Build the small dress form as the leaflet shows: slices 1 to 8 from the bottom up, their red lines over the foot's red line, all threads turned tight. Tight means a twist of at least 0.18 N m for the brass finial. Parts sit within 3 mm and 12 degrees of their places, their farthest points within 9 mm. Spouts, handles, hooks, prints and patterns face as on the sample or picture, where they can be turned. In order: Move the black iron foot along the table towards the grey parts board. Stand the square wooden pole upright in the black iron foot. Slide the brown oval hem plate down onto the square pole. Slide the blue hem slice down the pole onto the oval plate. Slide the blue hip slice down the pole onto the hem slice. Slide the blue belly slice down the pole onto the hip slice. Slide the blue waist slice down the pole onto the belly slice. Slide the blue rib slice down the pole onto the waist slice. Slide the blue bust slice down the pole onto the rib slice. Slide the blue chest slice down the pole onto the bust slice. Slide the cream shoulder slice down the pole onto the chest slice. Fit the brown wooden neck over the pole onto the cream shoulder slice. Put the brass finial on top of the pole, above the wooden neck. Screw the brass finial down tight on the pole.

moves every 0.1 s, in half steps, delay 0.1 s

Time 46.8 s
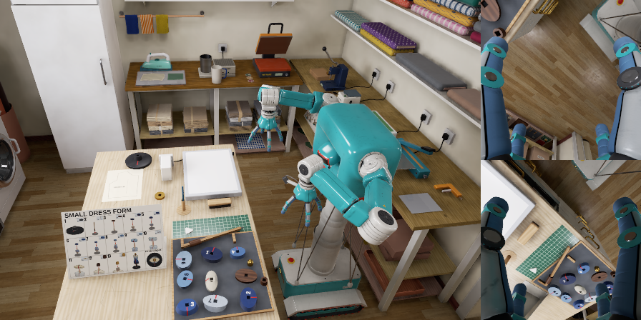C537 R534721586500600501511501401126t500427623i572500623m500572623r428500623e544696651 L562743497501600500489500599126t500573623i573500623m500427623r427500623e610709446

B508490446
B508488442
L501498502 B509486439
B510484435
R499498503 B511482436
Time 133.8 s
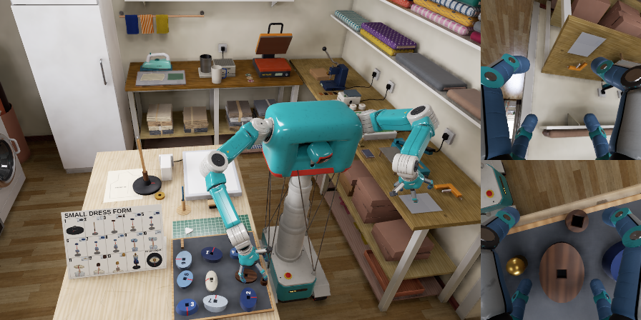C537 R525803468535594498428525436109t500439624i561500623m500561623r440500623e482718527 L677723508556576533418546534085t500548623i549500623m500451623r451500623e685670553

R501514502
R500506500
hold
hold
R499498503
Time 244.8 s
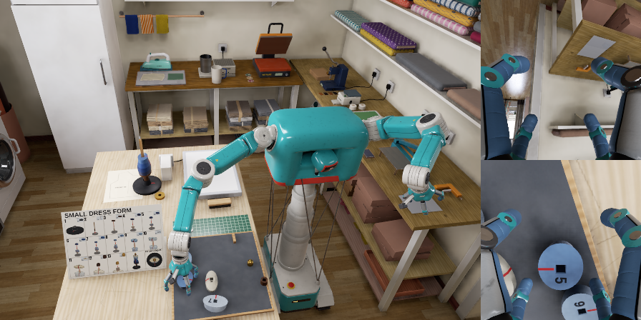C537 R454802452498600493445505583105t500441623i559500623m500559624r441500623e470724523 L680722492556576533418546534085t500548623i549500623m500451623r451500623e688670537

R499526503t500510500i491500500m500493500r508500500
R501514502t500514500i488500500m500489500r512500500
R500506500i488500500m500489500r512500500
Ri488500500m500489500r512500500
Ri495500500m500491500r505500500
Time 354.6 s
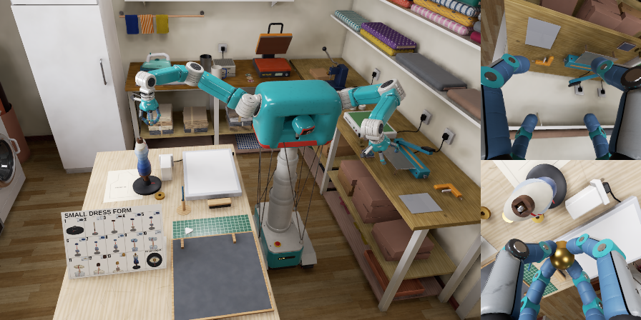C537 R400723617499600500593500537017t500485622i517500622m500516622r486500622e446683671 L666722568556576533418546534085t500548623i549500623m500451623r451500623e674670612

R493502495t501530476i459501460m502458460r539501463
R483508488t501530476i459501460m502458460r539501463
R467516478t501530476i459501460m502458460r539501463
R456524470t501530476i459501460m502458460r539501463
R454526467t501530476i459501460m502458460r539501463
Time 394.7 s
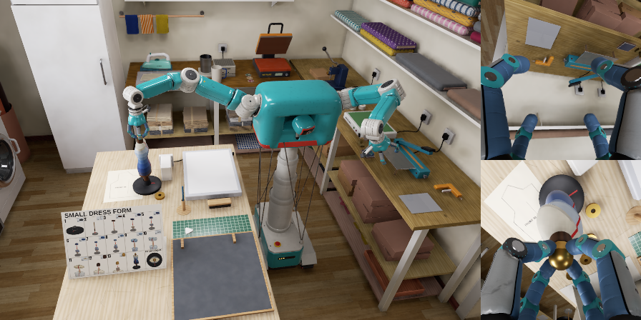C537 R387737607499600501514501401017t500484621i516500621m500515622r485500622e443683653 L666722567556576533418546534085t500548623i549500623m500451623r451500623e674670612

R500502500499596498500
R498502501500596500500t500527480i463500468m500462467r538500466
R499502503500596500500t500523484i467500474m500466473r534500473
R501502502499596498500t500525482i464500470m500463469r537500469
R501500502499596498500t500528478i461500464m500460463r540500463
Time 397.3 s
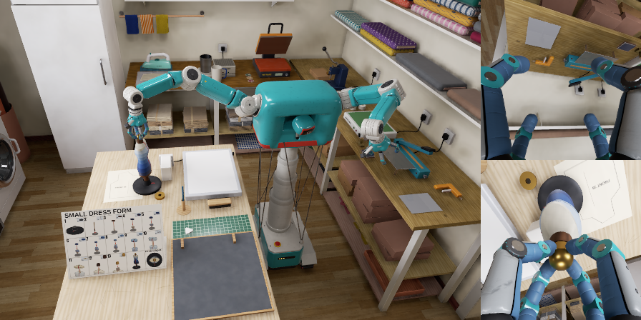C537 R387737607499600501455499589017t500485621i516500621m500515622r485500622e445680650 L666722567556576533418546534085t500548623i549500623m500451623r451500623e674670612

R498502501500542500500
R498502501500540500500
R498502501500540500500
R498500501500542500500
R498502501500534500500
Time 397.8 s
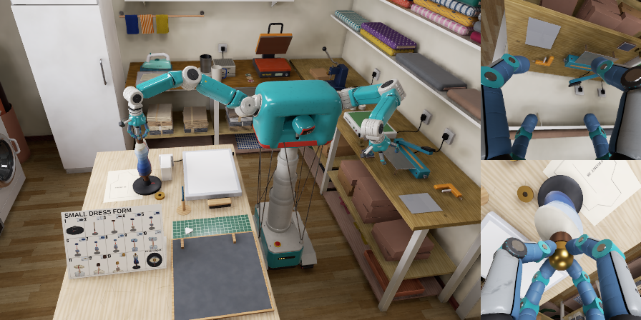C537 R387737607500600502489498599017t500485621i516500621m500515622r485500622e445679650 L666722567556576533418546534085t500548623i549500623m500451623r451500623e674670612

R498502501500524500500
R498502501498516501500
R498502501498514501500
R496502502500516500500
R496502502500516500500
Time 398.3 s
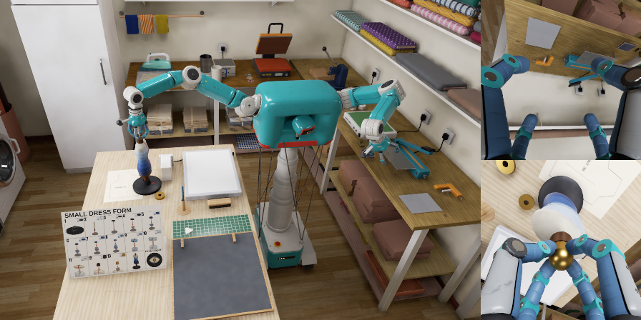C537 R387737607500600501506499600017t500485621i516500621m500515622r485500622e445679649 L666722567556576533418546534085t500548623i549500623m500451623r451500623e674670612

R498502501500514500500
R498502501500514500500
R498502501500514500500
R498502501500514500500
R498502501500516500500
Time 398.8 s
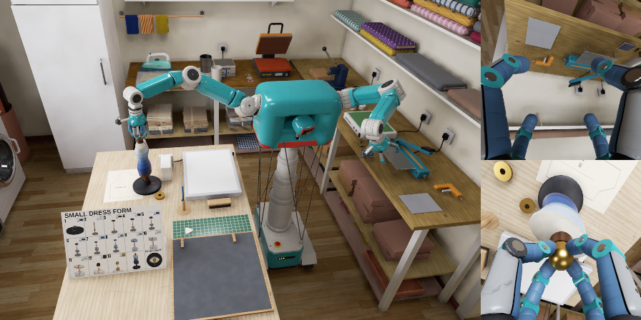C537 R387737607500600501517499598017t500485621i516500621m500515622r485500622e445679649 L666722567556576533418546534085t500548623i549500623m500451623r451500623e674670612

R496502502500516500500
R496502502500522500500
R498502501500532500500
R499502503498540501500
R499502503498542501500
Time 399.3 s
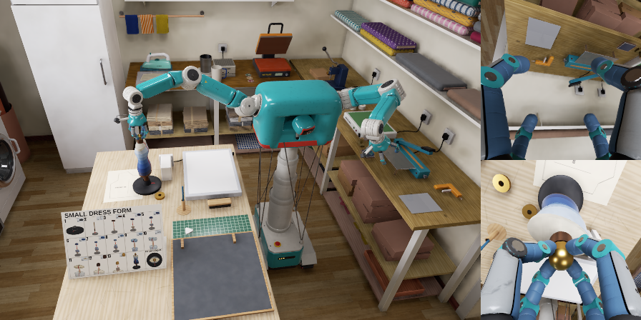C537 R387737607500600501540499592017t500485621i516500621m500515622r485500622e445679649 L666722567556576533418546534085t500548623i549500623m500451623r451500623e674670612

R497502504500530500500
R496502502500514500500
hold
hold
R498498501500500500500
hold
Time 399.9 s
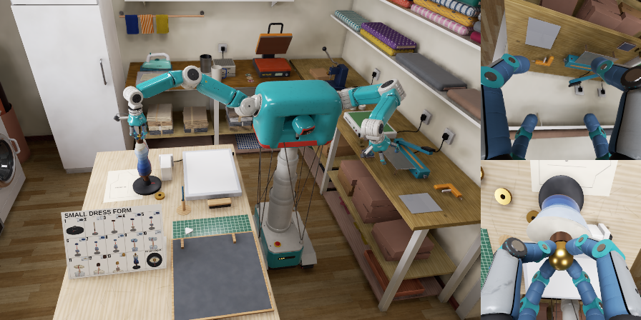C537 R387737607500600501551499586017t500485621i516500621m500515622r485500622e445678649 L666722567556576533418546534085t500548623i549500623m500451623r451500623e674670612

hold
hold
R499500503500458500500t500523485i467501475m499467475r533501475
R499500503501412502500t500508496i487500494m500487494r513500494
R498502501500390500500t500499500i501500500m500501500r499500500
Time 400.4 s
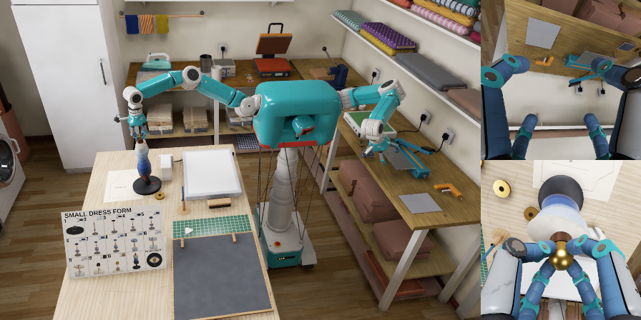C537 R387737607500600501532499595017t500484621i516500622m500515622r485500622e445679649 L666722567556576533418546534085t500548623i549500623m500451623r451500623e674670612

R498502501500388500500t500498500i502500500m500502500r498500500
R498502501500386500500t500497500i502500500m500503500r498500500
R498500501498386501500t500496500i503500500m500503500r497500500
R498498501498388501500t500493500i507500500m500507500r492500500
R501496502500386500500t500494501i507500501m500507501r491500500
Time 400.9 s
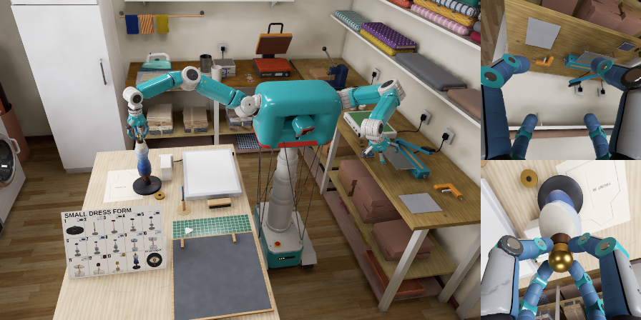C537 R387737607500600501428499569029t500478622i521500622m500521622r479500623e444680651 L666722567556576533418546534085t500548623i549500623m500451623r451500623e674670612

R501498502500386500500r494500501
R500498500500388500500
R498498501500388500500
R501498502500388500500
R501498502500386500500
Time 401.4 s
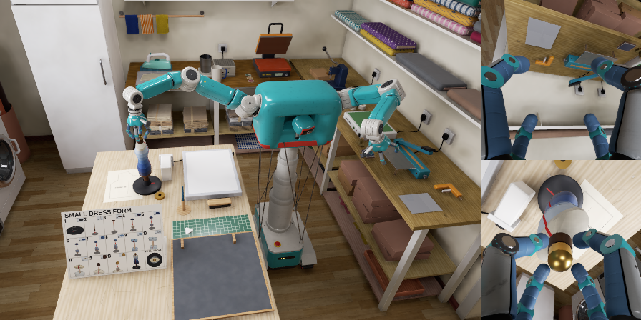C537 R387737607500600501404500473038t500474623i526500623m500526623r473500623e444682652 L666722567556576533418546534085t500548623i549500623m500451623r451500623e674670612

R499496503500386500500
R500496500500388500500
R500498500500388500500
R501498502500386500500
R499498503500386500500
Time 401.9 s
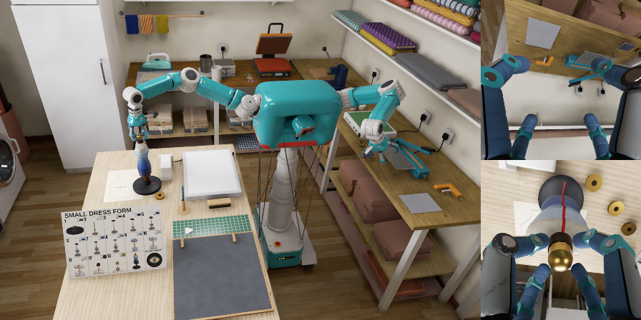C537 R387737607500600501475501403038t500474623i526500623m500526623r473500623e443683652 L666722567556576533418546534085t500548623i549500623m500451623r451500623e674670612

R499498503500388500500
R500498500500388500500
R500498500500388500500
R499498503500388500500
R501496502500386500500
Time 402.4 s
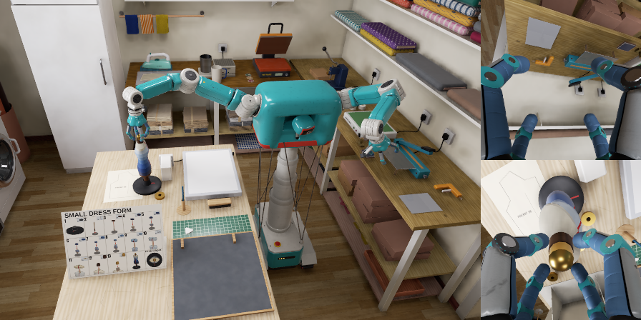C537 R387737607500600501570501429038t500474623i526500623m500526623r473500623e442684653 L666722567556576533418546534085t500548623i549500623m500451623r451500623e674670612

R501496502498388501500
R499498503498388501500
R498498501500392500500t500503501i496500500m500495500r505500500
R500496500500418500500t500504501i495500500r506500500
R500496500500448500500t500504500i495500500m500494500r506500500
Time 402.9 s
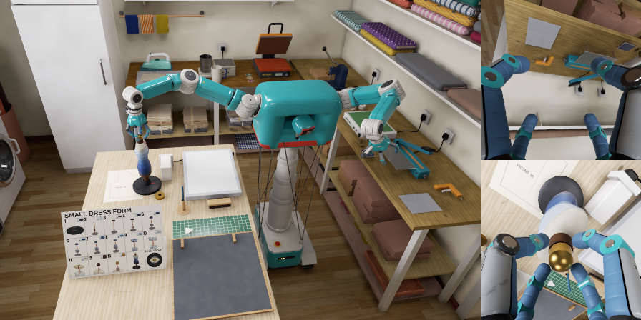C537 R387737607500600501599500515033t500476623i524500623m500523623r476500624e442685653 L666722567556576533418546534085t500548623i549500623m500451623r451500623e674670612

R499494503501462502500t500506500i495500500m500494500r506500500
R497494504501468502500t500506500i495500500m500494500r506500500
R498496501500480500500t500505500i495500500m500494500r506500500
Rt500506500i495500500m500499499r502500499
Rt500507497i491500496m500489495r511500495
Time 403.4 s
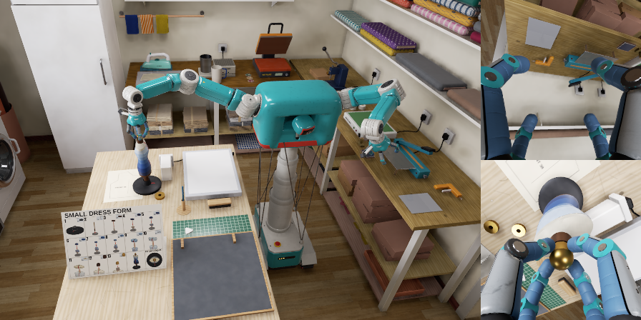C537 R386737607499600501593500538023t500483624i519500624m500519625r482500624e442686653 L666722567556576533418546534085t500548623i549500623m500451623r451500623e674670612

Rt500519488i473500482m500470480r529500481
R501498502500504500500t500525483i466500474m500462472r536500473
R501498502500518500500t500526481i464500470m500460467r538500469
R501498502500532500500t500527479i461500466m500458463r540500465
R499498503498540501500t500530475i459500461m500456458r542500460
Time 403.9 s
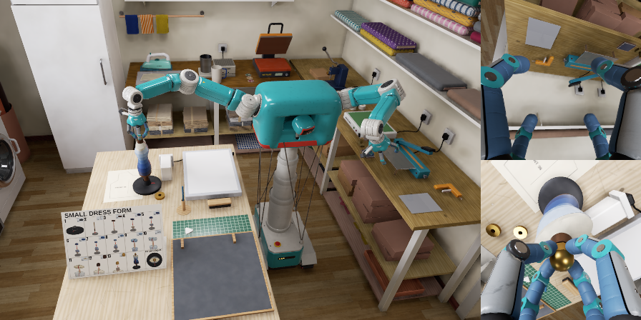C537 R386737607500600502597500526018t500486622i516500622m500517623r485500623e442685653 L666722567556576533418546534085t500548623i549500623m500451623r451500623e674670612

R499500503498542501500t500526481i464500470m500461467r537500469
R499500503500542500500t500524482i465500472m500462469r536500470
R498502501500542500500t500527479i462500467m500459464r539500465
R498502501500542500500t500529476i460500462m500457459r541500460
R498502501500542500500
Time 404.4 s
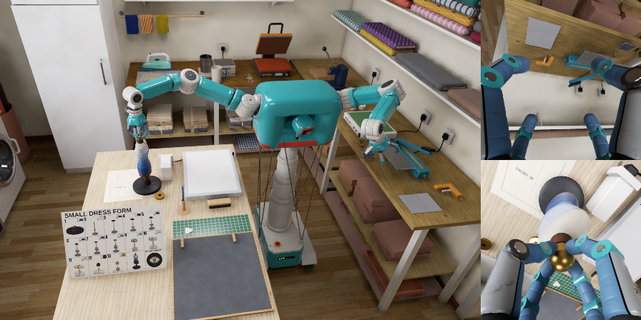C537 R387737607500600501599500488017t500486622i516500622m500517623r485500622e442685653 L666722567556576533418546534085t500548623i549500623m500451623r451500623e674670612

R498500501500532500500
R498500501500522500500
R499502503500516500500
R499502503501516502500
R498502501501516502500
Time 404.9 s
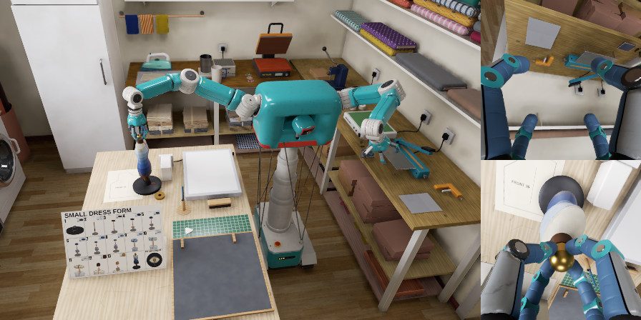C537 R387737607500600501595501468017t500486622i515500622m500517623r485500622e442685653 L666722567556576533418546534085t500548623i549500623m500451623r451500623e674670612

R498500501500516500500
R498500501500516500500
R498502501500516500500
R499502503500516500500
R497502504500516500500
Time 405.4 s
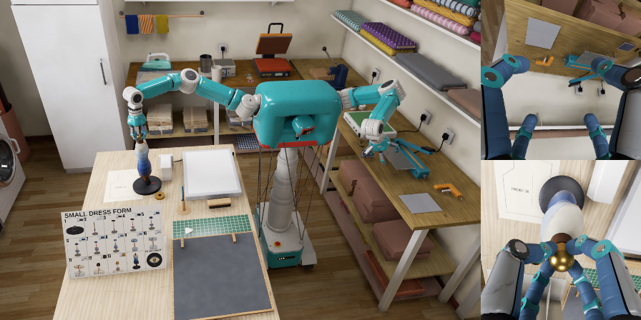C537 R387737607500600501590501457017t500486622i516500622m500517623r485500622e442685653 L666722567556576533418546534085t500548623i549500623m500451623r451500623e674670612

R496502502501514502500
R498500501503516501500
R498502501500528500500
R498502501500538500500t500529477i460501462r541501461
R499502503500542500500
